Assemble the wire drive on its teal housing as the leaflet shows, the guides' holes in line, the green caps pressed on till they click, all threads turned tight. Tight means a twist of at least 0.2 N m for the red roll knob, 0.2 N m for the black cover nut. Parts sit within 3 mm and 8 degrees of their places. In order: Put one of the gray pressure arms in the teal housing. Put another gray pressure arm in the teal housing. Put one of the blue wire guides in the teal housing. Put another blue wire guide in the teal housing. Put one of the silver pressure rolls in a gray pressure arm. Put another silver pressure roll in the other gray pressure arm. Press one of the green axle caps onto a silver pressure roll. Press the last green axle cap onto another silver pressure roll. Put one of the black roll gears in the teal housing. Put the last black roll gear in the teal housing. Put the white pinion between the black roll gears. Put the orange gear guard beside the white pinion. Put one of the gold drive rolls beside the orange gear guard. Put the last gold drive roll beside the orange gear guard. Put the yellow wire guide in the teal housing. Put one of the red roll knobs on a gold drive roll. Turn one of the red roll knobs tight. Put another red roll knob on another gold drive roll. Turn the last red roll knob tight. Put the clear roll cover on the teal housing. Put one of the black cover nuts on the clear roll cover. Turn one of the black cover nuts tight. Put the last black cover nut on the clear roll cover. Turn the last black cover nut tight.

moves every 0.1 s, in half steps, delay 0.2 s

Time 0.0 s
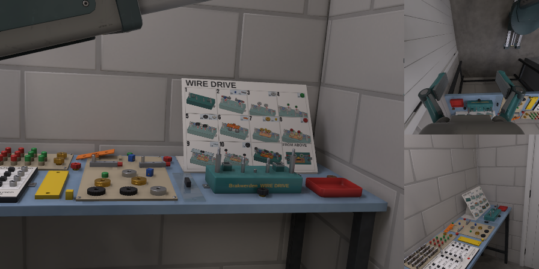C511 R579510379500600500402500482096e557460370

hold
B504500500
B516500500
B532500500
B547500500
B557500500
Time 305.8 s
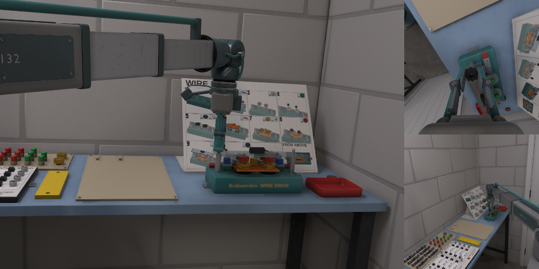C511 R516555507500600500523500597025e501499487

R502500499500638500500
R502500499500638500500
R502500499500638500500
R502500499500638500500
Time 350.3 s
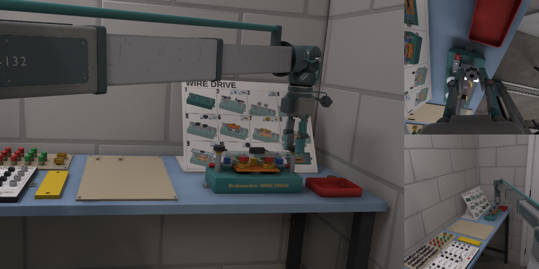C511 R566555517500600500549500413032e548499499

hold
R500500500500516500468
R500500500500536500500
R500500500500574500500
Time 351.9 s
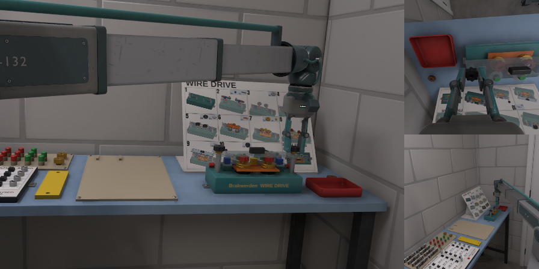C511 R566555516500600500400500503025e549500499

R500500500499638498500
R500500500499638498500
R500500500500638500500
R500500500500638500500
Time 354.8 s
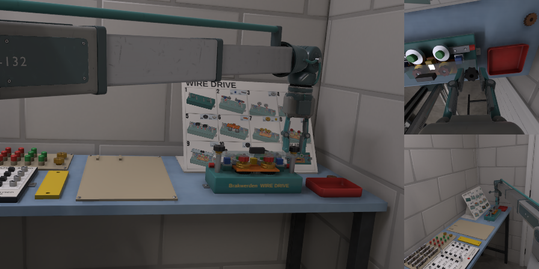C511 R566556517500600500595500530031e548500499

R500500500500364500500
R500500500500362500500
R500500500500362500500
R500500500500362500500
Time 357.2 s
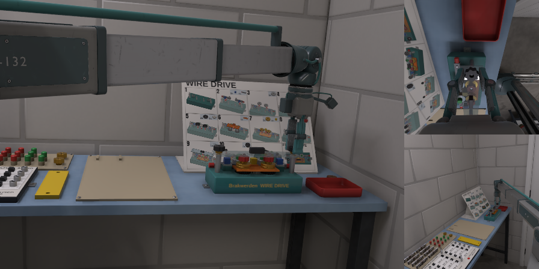C511 R566556517500600500533500405031e548500499

hold
hold
R500500500500516500469
R500500500500536500500
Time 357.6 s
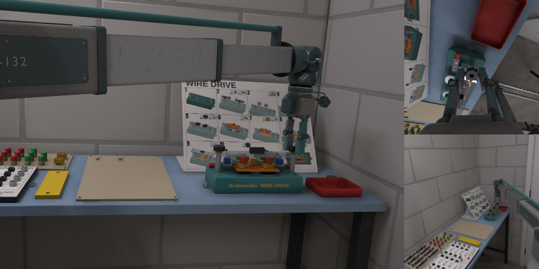C511 R566556517500600500552500415031e548500499

R500500500500572500500
R500500500500604500500
R500500500500626500500
R500500500500634500500
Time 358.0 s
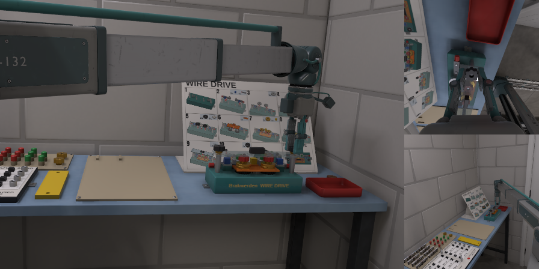C511 R566556516500600500520500402025e549500499

R500500500500638500500
R500500500500638500500
R500500500500638500500
R500500500500638500500
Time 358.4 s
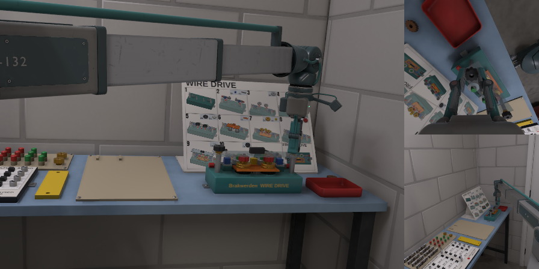C511 R566556516500600500453500412025e548500499

R500500500500638500500
R500500500500638500500
R500500500500636500500
R500500500500636500500
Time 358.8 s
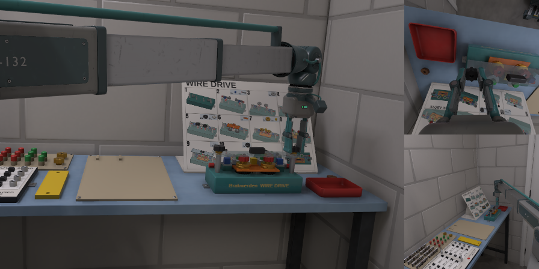C511 R566556516500600500404500474025e548500499

R500500500500636500500
R500500500500638500500
R500500500500638500500
R500500500500638500500
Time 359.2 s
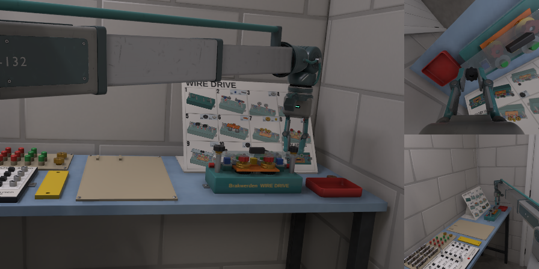C511 R566556516500600500414500551025e548500499

R500500500500638500500
R500500500500638500500
R500500500500638500500
R500500500500636500500
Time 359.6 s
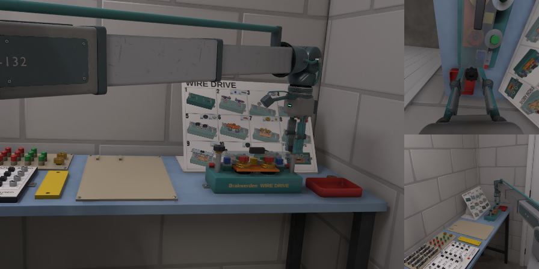C511 R566556516500600500478500598025e548500499

R500500500500636500500
R500500500500638500500
R500500500500638500500
R500500500500638500500
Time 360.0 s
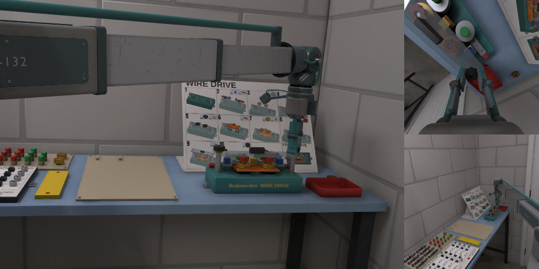C511 R566556516500600500563500578025e548500499

R500500500500638500500
R500500500500638500500
R500500500500638500500
R500500500500630500500
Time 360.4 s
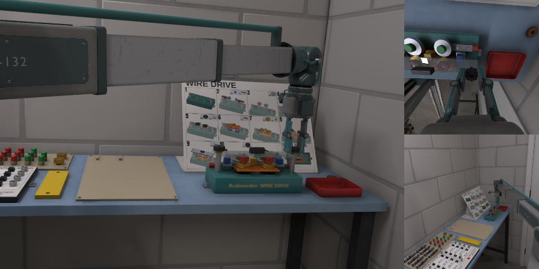C511 R566556517500600500598500517025e548500499

R500500500500592500500
R500500500500548500500
hold
hold
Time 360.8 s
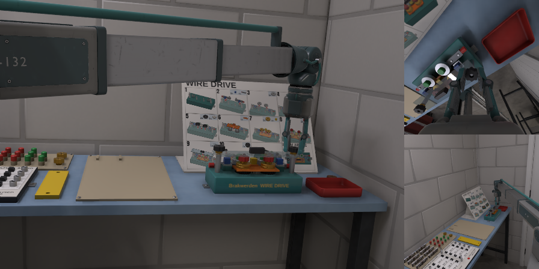C511 R566556516500600500587500450025e548500499

hold
R500500500500484500510
R500500500500464500507
R500500500500428500500
R500500500500396500500
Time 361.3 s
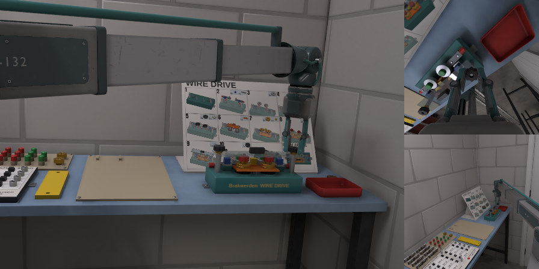C511 R566556516500600500587500450026e548500499

R500500500500374500500
R500500500500366500500
R500500500500364500500
R500500500500362500500
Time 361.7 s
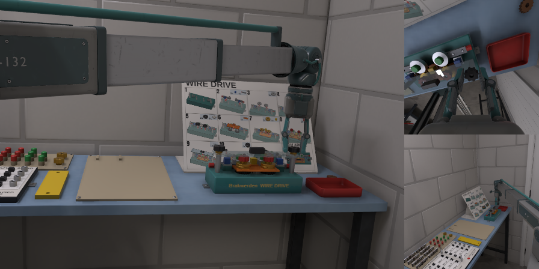C511 R566556517500600500600500500032e548500499

R500500500500362500500
R500500500500362500500
R500500500500364500500
R500500500500364500500
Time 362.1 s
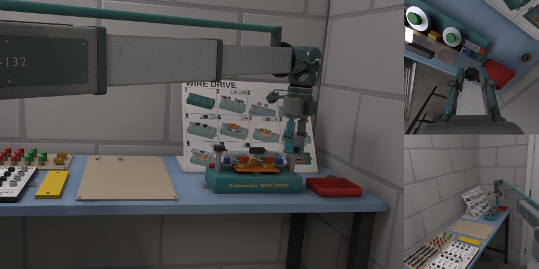C511 R566556516500600500569500573032e548500499

R500500500500364500500
R500500500498362501500
R500500500498362501500
R500500500500362500500
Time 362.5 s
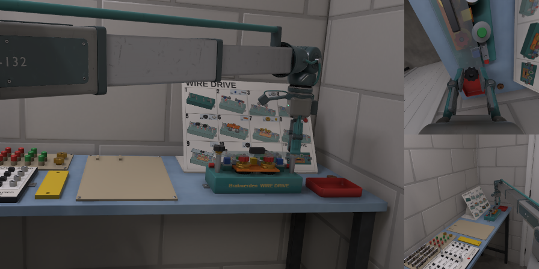C511 R566556516500600500496500600032e548500499

R500500500500364500500
R500500500500364500500
R500500500500362500500
R500500500500362500500
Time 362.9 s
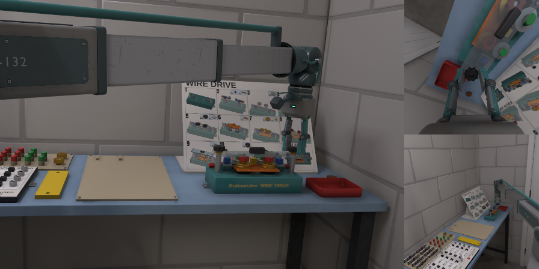C511 R566556516500600500418500558032e548500499

R500500500500362500500
R500500500500364500500
R500500500500364500500
R500500500500364500500
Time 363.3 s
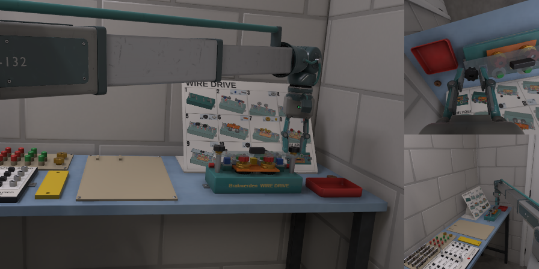C511 R566556516500600500400500491032e548500499

R500500500500362500500
R500500500500370500500
R500500500500408500500
R500500500500450500500
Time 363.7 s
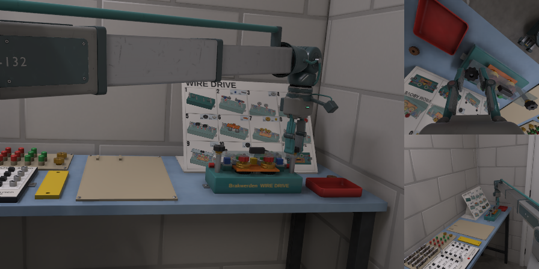C511 R566556516500600500438500422032e548500499

hold
hold
hold
R500500500500516500468
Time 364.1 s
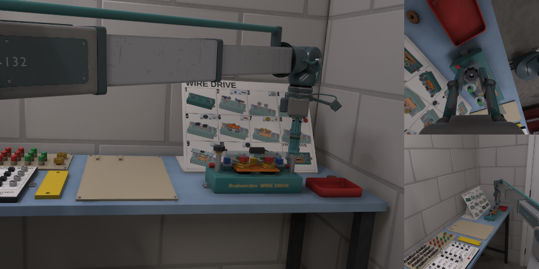C511 R566556516500600500475500403032e548500499

R500500500500538500500
R500500500500574500500
R500500500500604500500
R500500500500626500500
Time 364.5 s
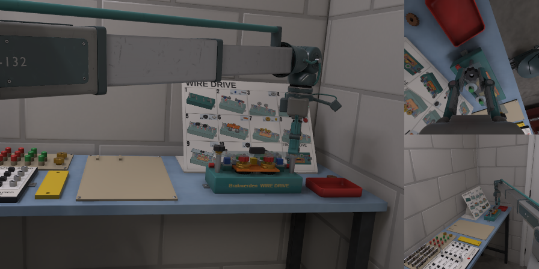C511 R566556516500600500467500406026e548500499

R500500500500634500500
R500500500500638500500
R500500500500638500500
R500500500500638500500
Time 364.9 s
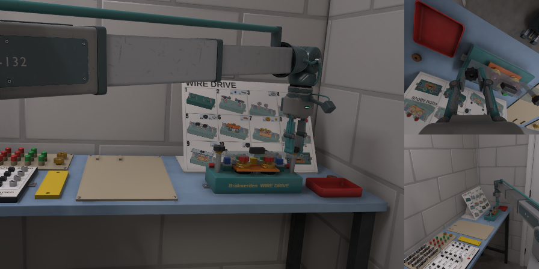C511 R566556516500600500416500446025e548500499

R500500500500638500500
R500500500500638500500
R500500500500638500500
R500500500500636500500
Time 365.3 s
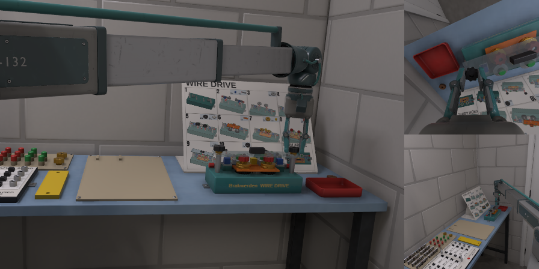C511 R566556516500600500403500524025e548500499

R500500500500636500500
R500500500500638500500
R500500500500638500500
R500500500500638500500
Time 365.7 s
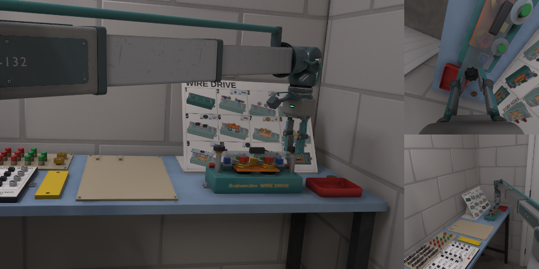C511 R566556516500600500459500591025e548500499

R500500500500638500500
R500500500500638500500
R500500500500634500500
R500500500500496500500
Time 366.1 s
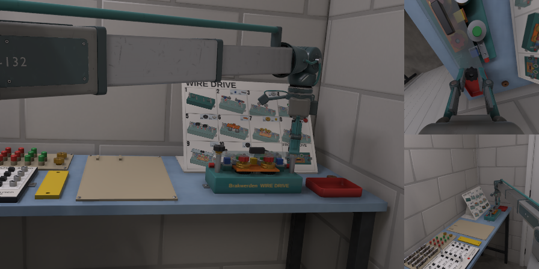C511 R566556516500600500528500596025e548500499

hold
hold
hold
hold
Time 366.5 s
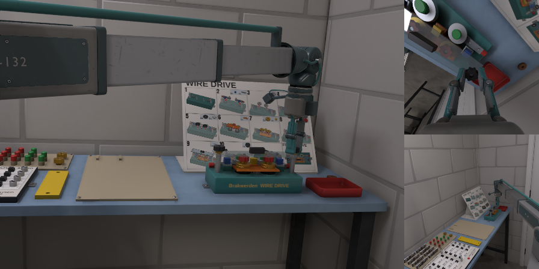C511 R566556516500600500551500586026e548500499

R500500500500498500510
R500500500500500500507
hold
hold
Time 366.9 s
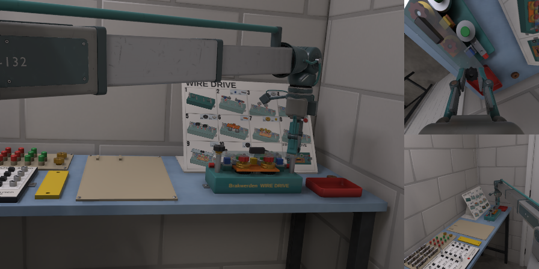C511 R566556516500600500545500590025e548500499

hold
hold
R499482498
R496466493500500500518
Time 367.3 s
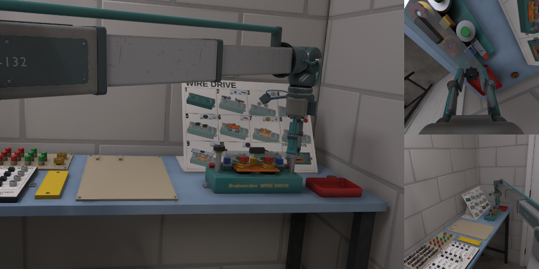C511 R566556516500600500545500589032e548500499

R485450467
R473448437
R459456406
R450464390
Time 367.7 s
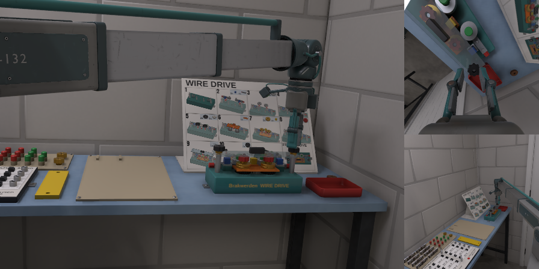C511 R564549512500600500545500589042e546494494

R445472381
R444476380
R446480379
R448482378
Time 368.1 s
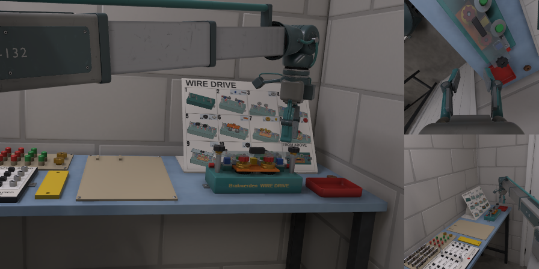C511 R556544495500600500545500590050e539490481

R446482379
R447482380
R450484390
R458486407
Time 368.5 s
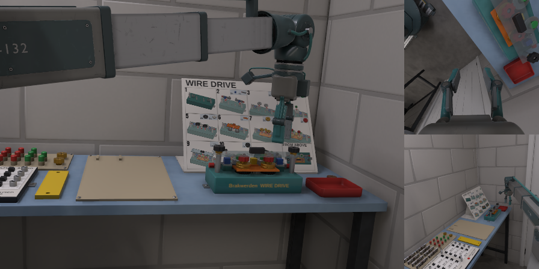C511 R547541475500600500545500589050e530487461

R469492430
R480494454
R490498475
hold
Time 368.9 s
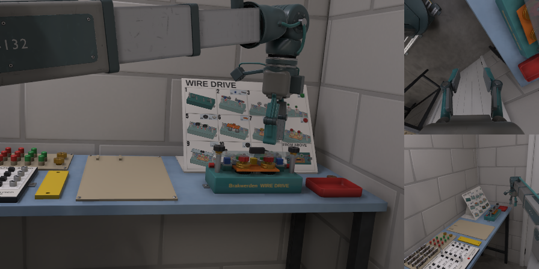C511 R540539459500600500545500589050e521486445

hold
hold
hold
hold
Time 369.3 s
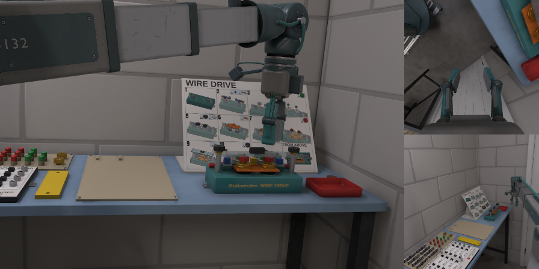C511 R539538457500600500545500590050e520485442

hold
hold
hold
hold
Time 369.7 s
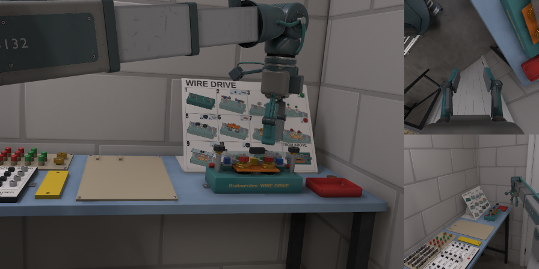C511 R540538457500600500545500589050e520485442

hold
